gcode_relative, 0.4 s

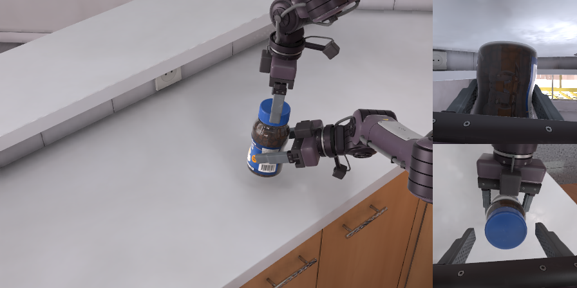R 635 -89 1135, 12 6 -99, 0 100 6, 90. L 654 -81 1019, 94 -15 -31, 18 98 9, 74. Camera 613 961 1949, 11 -74 -66, -99 -11 -4

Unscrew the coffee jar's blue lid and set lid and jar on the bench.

T1 G91 G1 X1.4 Y1.3 Z-15.4
T2 G91 G1 X0.0 Y-0.5 Z-0.6 A0.0 B0.0 C0.0 S64.5
